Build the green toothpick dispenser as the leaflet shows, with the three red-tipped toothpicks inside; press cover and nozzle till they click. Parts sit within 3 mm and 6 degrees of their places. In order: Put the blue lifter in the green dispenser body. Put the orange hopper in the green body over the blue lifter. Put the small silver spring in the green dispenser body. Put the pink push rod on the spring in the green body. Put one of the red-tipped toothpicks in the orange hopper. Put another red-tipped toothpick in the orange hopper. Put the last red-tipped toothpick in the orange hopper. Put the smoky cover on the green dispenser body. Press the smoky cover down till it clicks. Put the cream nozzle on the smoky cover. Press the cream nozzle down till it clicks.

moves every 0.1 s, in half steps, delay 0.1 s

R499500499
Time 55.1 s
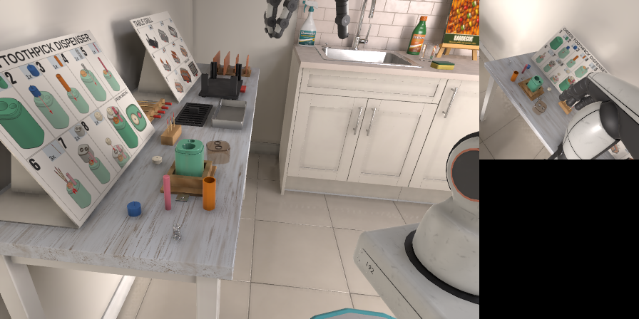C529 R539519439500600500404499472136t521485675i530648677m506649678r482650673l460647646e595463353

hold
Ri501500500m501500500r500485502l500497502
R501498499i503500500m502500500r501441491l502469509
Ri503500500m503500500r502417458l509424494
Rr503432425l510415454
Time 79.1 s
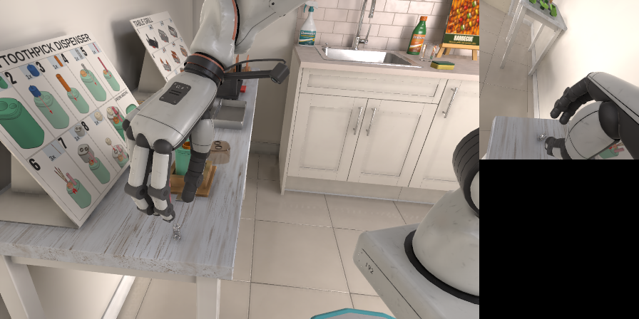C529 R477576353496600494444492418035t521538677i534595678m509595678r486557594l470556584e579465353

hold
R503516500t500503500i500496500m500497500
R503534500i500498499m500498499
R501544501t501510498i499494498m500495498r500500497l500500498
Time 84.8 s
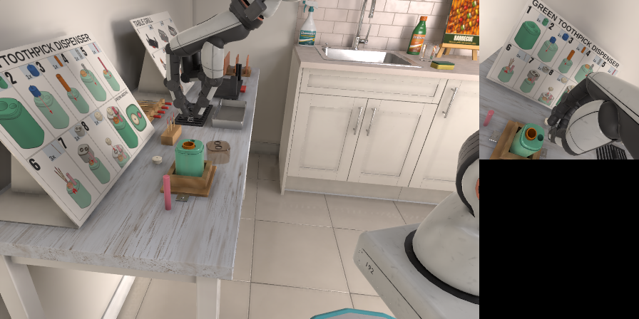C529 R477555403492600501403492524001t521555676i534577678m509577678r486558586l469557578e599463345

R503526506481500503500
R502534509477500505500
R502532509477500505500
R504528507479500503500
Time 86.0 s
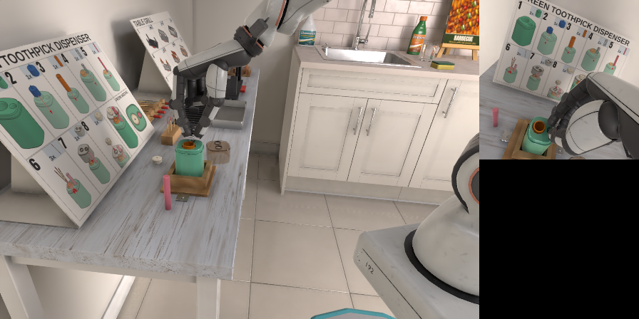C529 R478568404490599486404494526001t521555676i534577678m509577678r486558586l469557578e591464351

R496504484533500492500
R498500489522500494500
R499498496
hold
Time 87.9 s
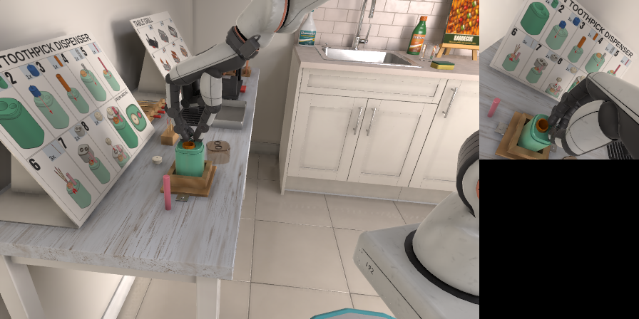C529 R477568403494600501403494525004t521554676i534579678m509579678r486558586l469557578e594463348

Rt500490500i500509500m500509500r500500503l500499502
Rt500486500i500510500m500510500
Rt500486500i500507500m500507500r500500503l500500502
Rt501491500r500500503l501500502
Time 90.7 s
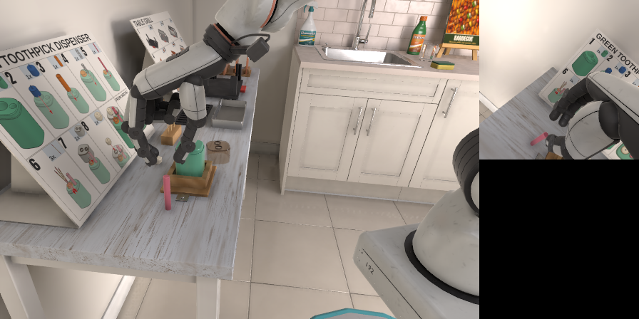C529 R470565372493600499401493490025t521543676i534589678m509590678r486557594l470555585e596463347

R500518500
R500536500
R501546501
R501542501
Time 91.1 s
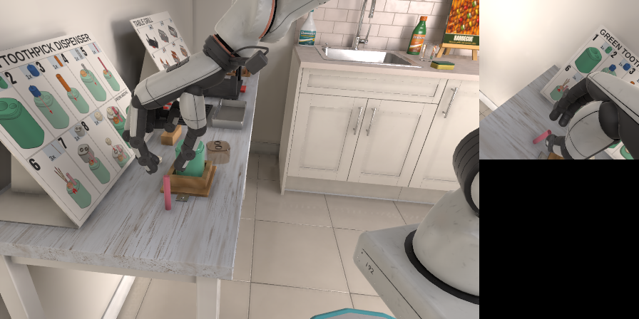C529 R470572372493600499401493490025t521543676i534589678m509590678r486557594l470555585e593463348

R500536500
R501528499
R501514499
hold
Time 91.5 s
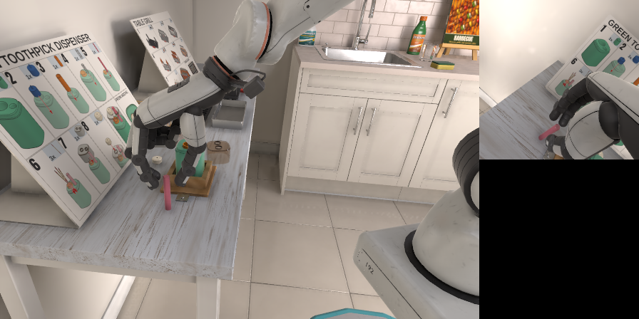C529 R470578372493600499401493490025t521543676i534589678m509590678r486557594l470555585e590464349

hold
Rt500502500i500496500m500497500
Rt500504500i500494500m500495500
Ri500494500m500495500
Rt500504501i500494500m500495500
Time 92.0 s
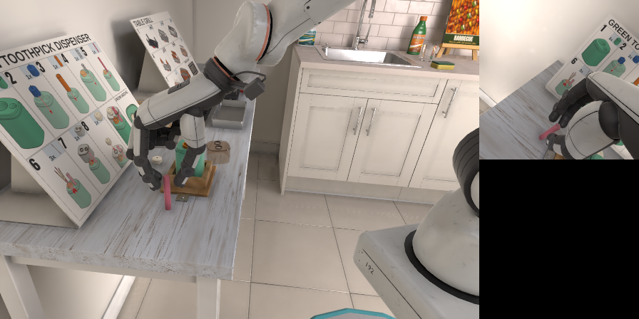C529 R470578372493600499401493490016t521547676i534583678m509585678r486557594l470555585e590464349

Rt500503500i500494500m500495500
Rt500504500i500494500m500495500
Rt500505500i500493500m500495500
Rt500505500m500495500
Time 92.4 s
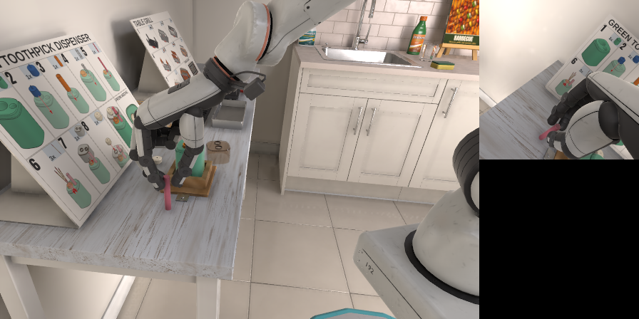C529 R470578372493600499401493490006t522551677i534577679m509579678r486557594l470555585e590464349

Rt500505500m500495500
Rt500502499i499497499m500499499
Rt500504498i499496498m500499498r500501497l500501497
Rr500500496l501500496
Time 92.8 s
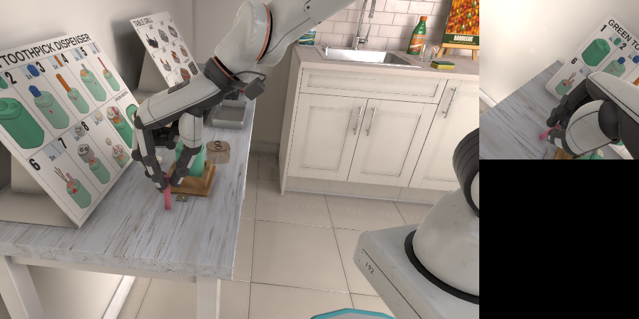C529 R470578372493600499401493490001t521552677i534573678m509577678r486557593l470555584e590464349

Rt500506498i499497499m500497499r500500496l501501496
Rt501505499r500500496l501501496
hold
Rr500501497l500501498
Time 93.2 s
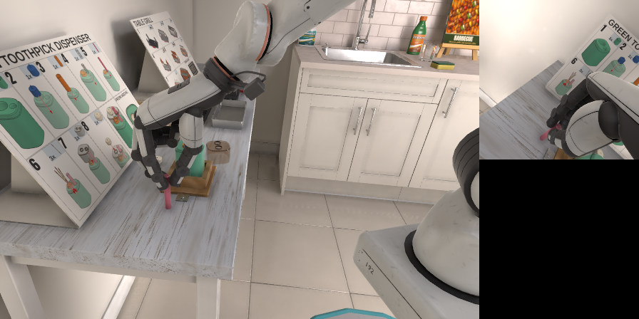C529 R470578372493600499401493490001t521553676i534573678m509577678r486557588l470557579e590464349

hold
R501496501r500502498l500500499
R500480500
R501460501
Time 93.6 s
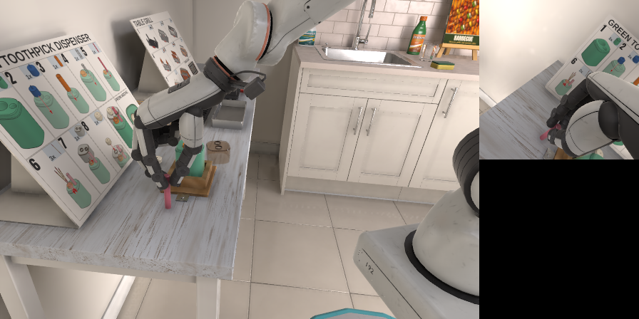C529 R470576372493600499401493490001t521553676i534573678m509576678r486559586l469557577e590463349

R504434510
R507418523
R512410543499498499500
R516414562
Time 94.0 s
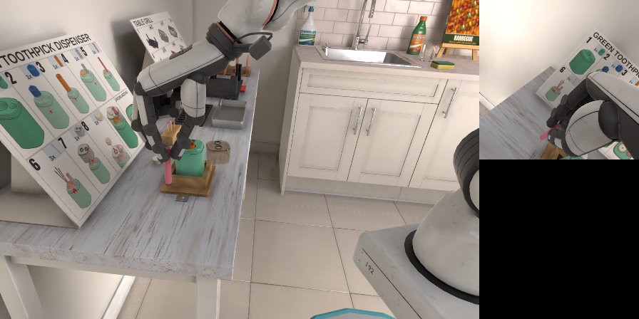C529 R471558379492600498401492490001t521553676i534573678m509576678r486559585l469557577e597463346

R518420573497500497500
R519430580
R520446579
R518464573497500497500
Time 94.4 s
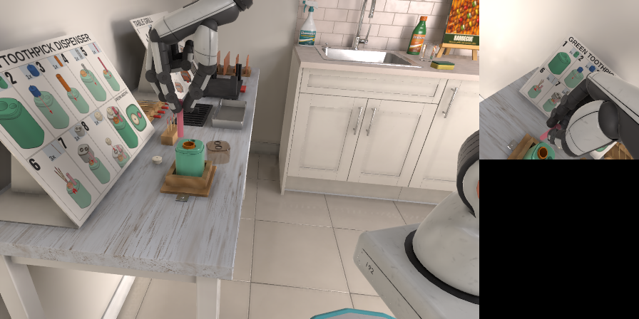C529 R475545394493600497401493490001t521553676i534573678m509576678r486559585l469557577e596463347

R514496557
R510528540
R505544520
R504544507
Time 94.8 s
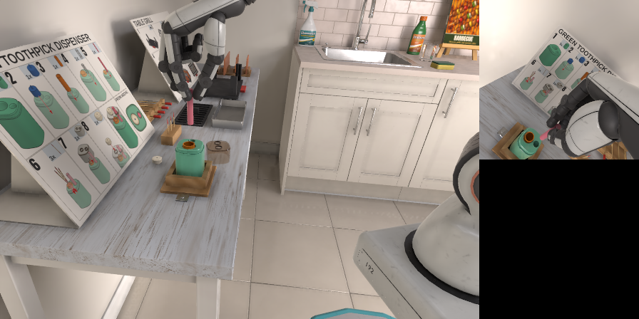C529 R477548403494600496401494490001t521553676i534573678m509576678r486559585l469557577e591463351

R503528500
hold
hold
R500506497501500499500
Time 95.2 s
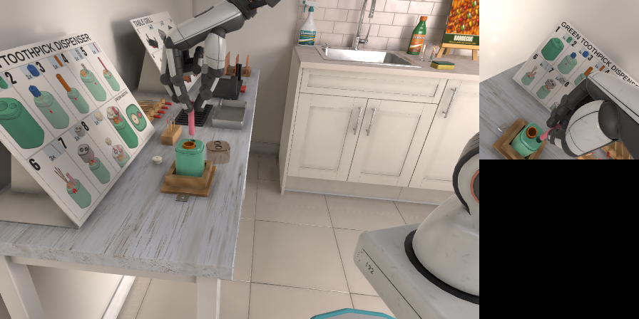C529 R477552403494600496401494490001t521553676i534573678m509576678r486559585l469557577e591464351

R499514499
R500516500
R501512499
R501512499
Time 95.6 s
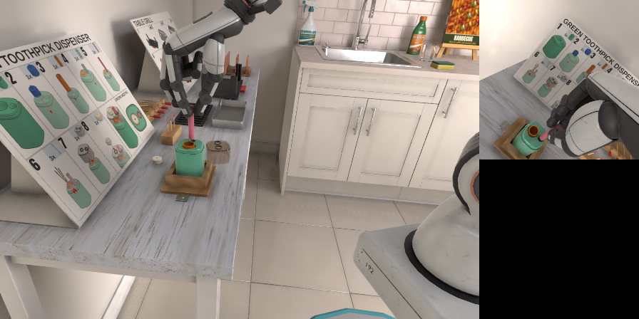C529 R477556403495600497401494490001t521553676i534573678m509576678r486559585l469557577e590464352

R500512500
R500518500
R501522499
R501526499
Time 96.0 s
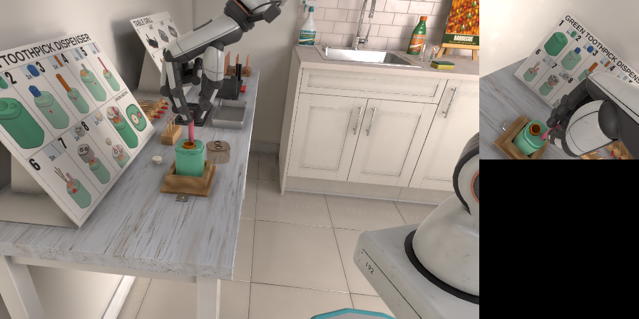C529 R477559403495600497401495490001t521553676i534573678m509576678r486559585l469557577e589464352

R501522499
R503512500
hold
R500498500
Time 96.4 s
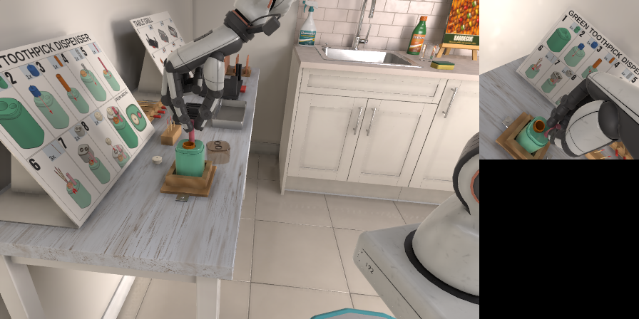C529 R477562403495600497401494490001t521553676i534573678m509576678r486559585l469557577e588464353

hold
Rt500504499i500498499m500498499
Rt500501500i500499500m500499500
Rt500499500i500501500m500501500
Rt500499500i500502500
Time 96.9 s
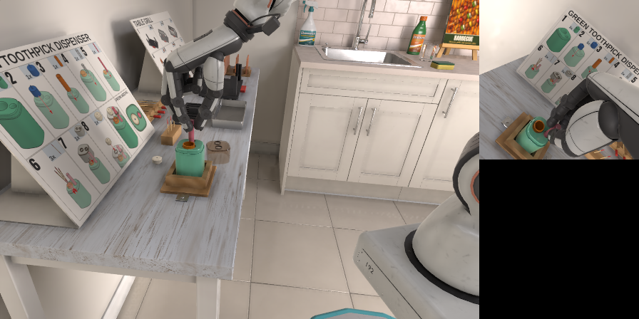C529 R477562403495600497401494490002t521552677i534574678m509577678r486559585l469557577e588464353

Rt500498500i500502500m500502500
Rt500497500i500503500m500503500
Rt500495500i500508500m500507500r500500501l500500501
Rt500490500i500515500m500511500r500498504l501499503
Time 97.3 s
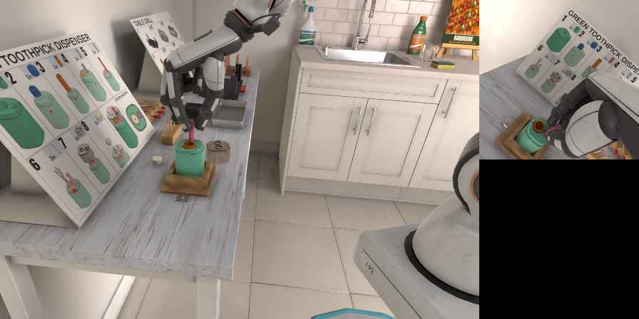C529 R477562403495600497401494490007t521550677i534576678m509580678r486559585l469557577e588464353

Rt500493500i500512500r500498505l501499505
Rt500497500r500498504l501499505
Rr500500503l500500502
Rr500500503l500500502
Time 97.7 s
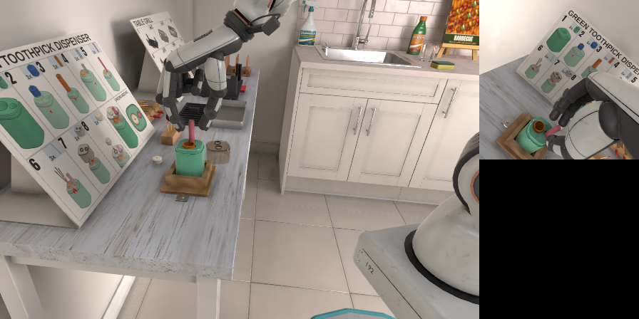C529 R477562403495600497401494490026t521542677i534590678m509590678r486556591l470556583e588464353

hold
hold
R501498499
R501486499l500500501
R501474499
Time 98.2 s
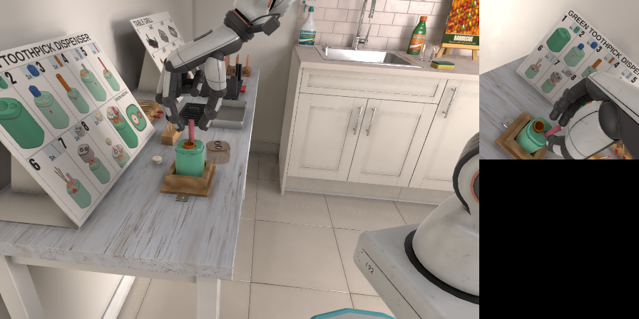C529 R477561403495600497401494490026t521543677i534590678m509590678r486557593l470556584e589464353

R500466500
R500464500
R500462503
R498466504
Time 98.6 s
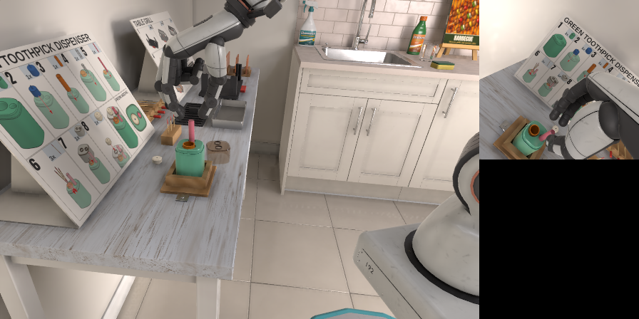C529 R477553404494600497401494490026t521543677i534590678m509590678r486557593l469556585e590464351

R500480503
hold
R500500500500498500500
hold
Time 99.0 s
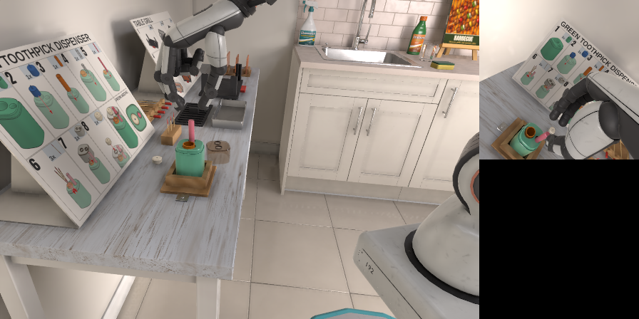C529 R477552404495600497401494489026t521543677i534590678m509590678r486557593l469556585e590464351

hold
R501498499
Rt500494501i499509502m499495496
Rt500477503i497528504m498479479
Rt500459502i493542502m499474456
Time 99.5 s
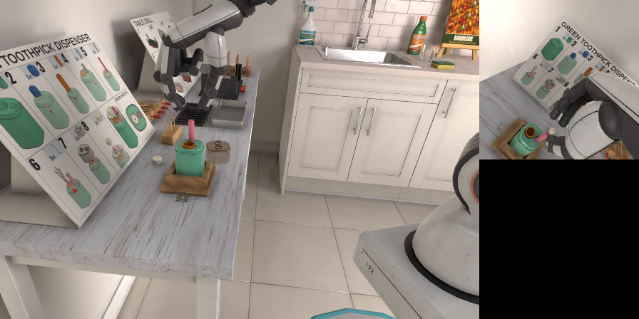C529 R477551404495600497401494489035t521534678i533602681m508581670r486557593l469556585e590464351

Rt501454498i490545496m501480442
Rt500465495i492530494m502494454
Rt500481496i494514496
Rm500501491
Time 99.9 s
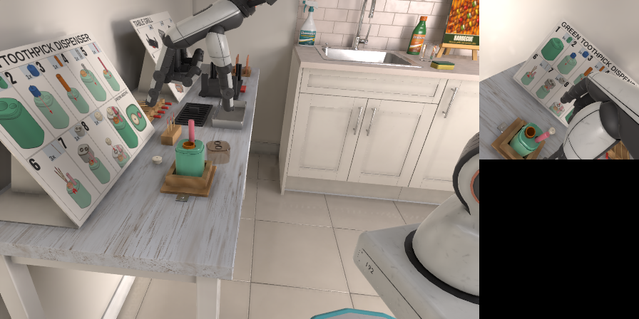C529 R477551404495600497401494489099t521485675i522648676m509562607r486557593l469556585e590464351

Rm500500497
hold
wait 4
R495502513500498500500t500504501i500490502
R490504525500494500500t500509502i500484502
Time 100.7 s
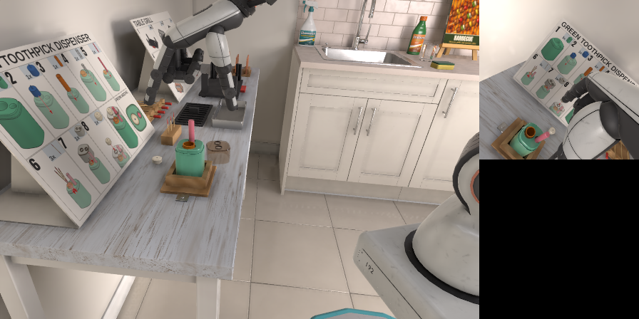C529 R477551404495600497401494489099t521484675i521648676m509562605r486557593l469556585e589464352

R490506531500494500500t500513501i500484501
R489504529500494500500t500513500i500488500
R490504531501494499500t500510500i500489500
R490504531503492500500t500511500i500488500
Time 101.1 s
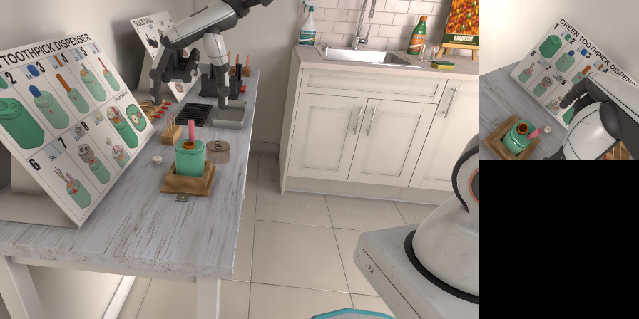C529 R474553411495600497401495484073t521500677i521627678m509562605r486557593l469556585e584465358

R489504529501492501500t500512500i500488500
R490504528500494500500t500511500i500488493
R490504531500494500500t500510500i500488486
R490504531500494500500t500509498i502488480
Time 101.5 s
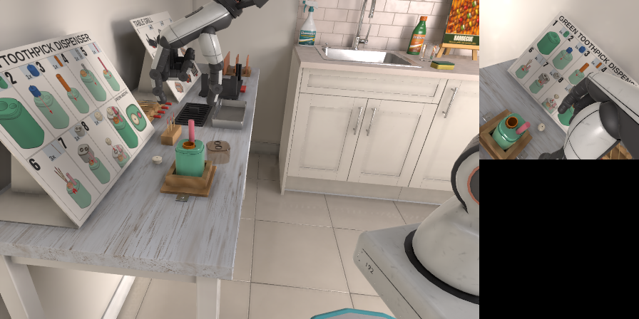C529 R471554418496600497403495478048t521515677i521607670m509562605r486557593l469556585e578467364

R489504529501494501500t500510492i502490486
R489504529501494501500t501511484i502490493
R489504529501494501500t501508484i502491499
R492506529500494500500t501505487i502488500
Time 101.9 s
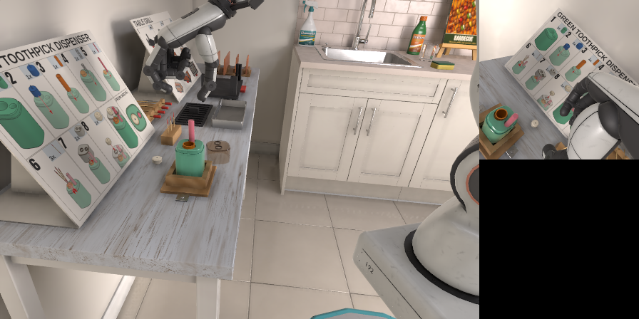C529 R469555424495600497404495474029t523528665i524595657m509562605r486557593l469556585e573470370

R490504528500492500500t501508493i500495500
R489504529503492500500t501511497i500495500
R489504529503494500500t501510499i500497500
R492504529500494500500
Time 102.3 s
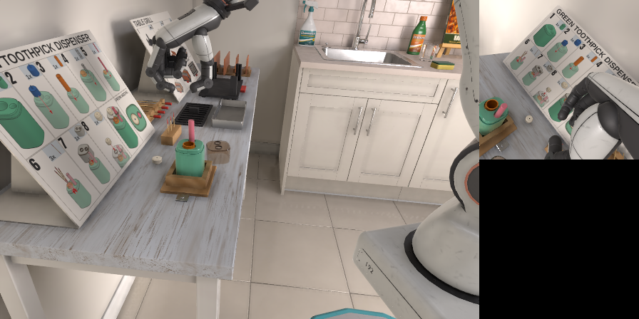C529 R466557432496600498406495468013t524540655i525586657m509562605r486557593l469556585e568473376

R492504529500494500500t500507500
R490504531500494500500t500499499i500498499
R489504529501494501500t501503497i501493497m500500497r499501498l501500497
R490504528501494501500t500502500i500499500m500500501r499500500l501500500
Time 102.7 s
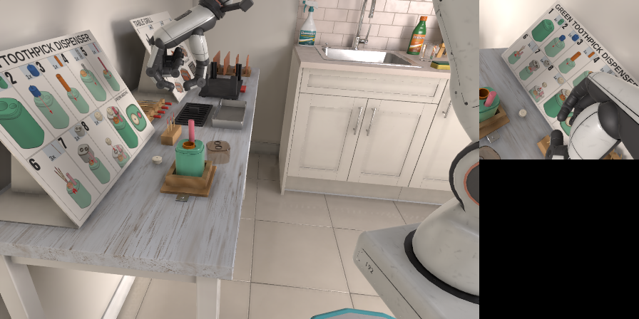C529 R463558439496600497407495463008t524543654i526583656m509562604r486557593l470556584e564478382

R490504528500492500500t500502501m500500501r500500501
R490506528500492500500t500505499i500498499m500500499r500500499l500500499
R490506528501494501500t500503500i500501500m500500501r500500501l500500501
R490506528503494500500m500500501l500500501
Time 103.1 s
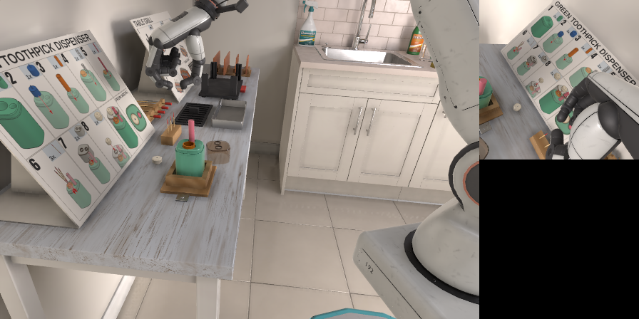C529 R461559444496600497409495458003t524548654i526582656m509561604r486557593l470556584e559484389

R490506528503494500500
R489508529500494500500
R490512528500494500500
R490514525501494501500
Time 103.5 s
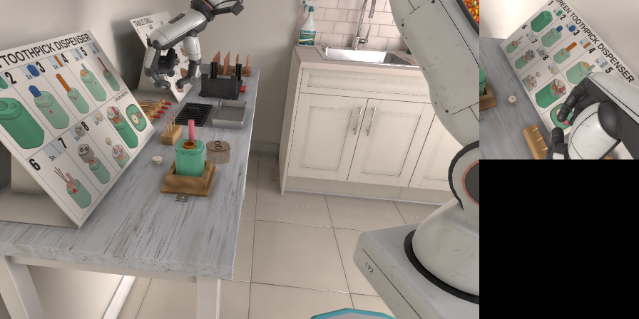C529 R458561451497600498411496454003t524549654i526584656m509562605r486557594l470556585e555491395

R492516524501494501500
R493518522
R495522521500496500500
R495524515
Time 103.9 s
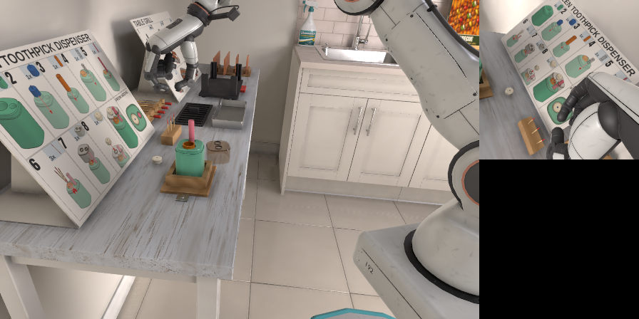C529 R456566456496600498413496451003t524549654i526584656m509562605r486557594l470556585e551498400

R497530511501498501500
R500530506501498501500
R501530501
R501526499
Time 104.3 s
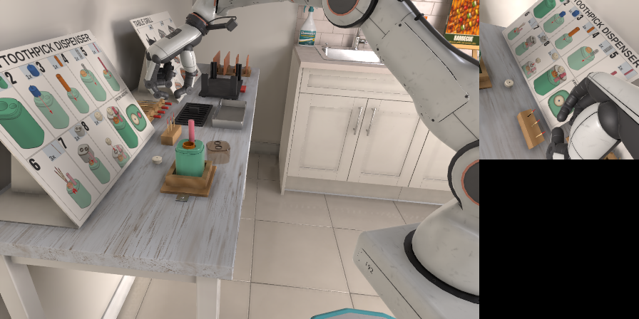C529 R455573459496600498414495449003t524549654i526584656m509562605r486557594l470556585e550502402

R500514497
R501504499
hold
hold
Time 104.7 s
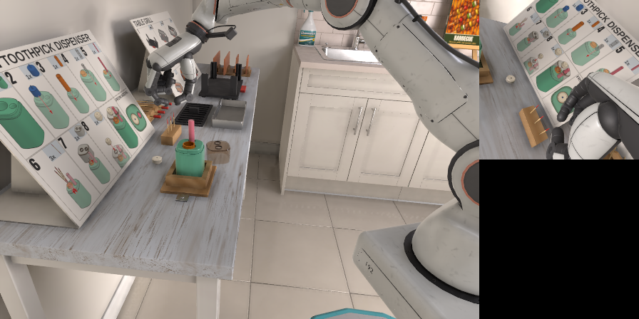C529 R455576458496600498414495449003t524549654i526584656m509562605r486557594l470556585e550502402

hold
hold
R503496497
hold
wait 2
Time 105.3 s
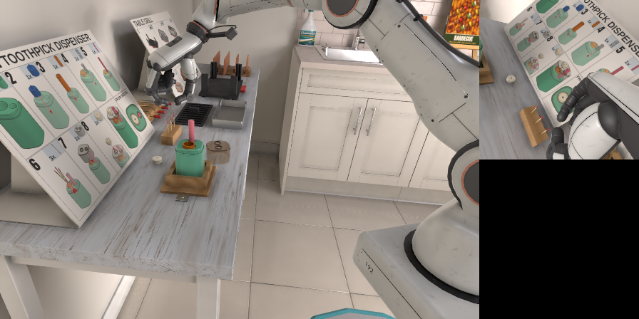C529 R456575458496600498414495449003t524549654i526584656m509562605r486557594l470556585e550501402

R503512494
R503526492
R503534494
R503532497
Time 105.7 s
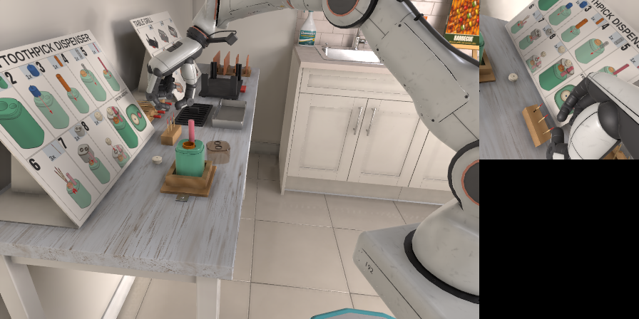C529 R456581458496600498414496449003t524549654i526584656m509562605r486557594l470556585e550501402

R503528497500500500500
R503520497
R501510499
hold
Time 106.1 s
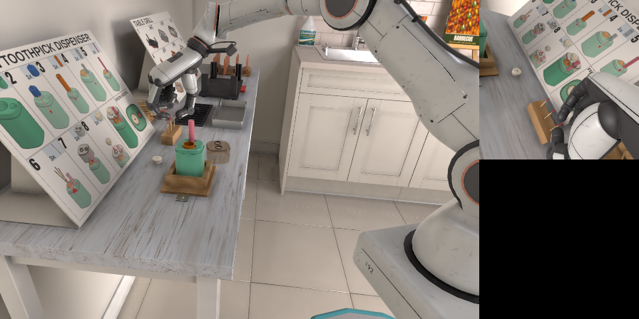C529 R456585457496600498414495449003t524549654i526584656m509562605r486557594l470556585e550502403

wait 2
R500496497t500505500i500495500
R497496494
Ri500495500
Rt500503500i501495500
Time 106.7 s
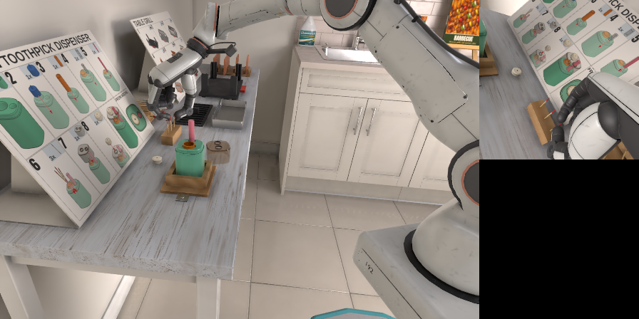C529 R456585457496600498414495449000t524553654i526580657m509561605r486557594l470556585e550502402

Rt500503500i501495500
Rt500503500i501495500
Rt500499500i500499500
Rm500500499r500500499l501500499
